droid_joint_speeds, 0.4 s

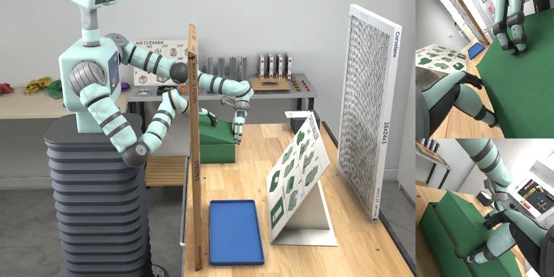R joints 30 24 -44 121 38 -90 72, 419 -11 1059, 19 21 -96, 90 35 25, 65, tips 13 0 104, 17 77 105, 3 79 105. L joints 68 9 -41 27 118 -87 -44, 546 -7 1009, -15 -9 -98, -6 99 -9, 78, tips 13 6 104, 17 -85 105, 3 -85 105. Torso joints 402. Base. Camera 479 -1939 1821, -2 92 -39, 100 2 -2

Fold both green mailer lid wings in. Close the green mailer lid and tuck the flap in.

[0.16, -0.33, 0.08, -0.21, 0.55, -1.00, 0.40, 0.15, 0.000, -0.011, 0.000, -0.001, 0.012, -0.001, 0.000, 0.009, 0.002, -0.01, 0.01, 0.00, 0.03, 0.00, 0.00, 0.01, 0.03, -0.004, 0.000, 0.000, 0.003, 0.000, 0.000, 0.000, 0.000, 0.000, 0.000, 0.000, 0.000, 0.000]
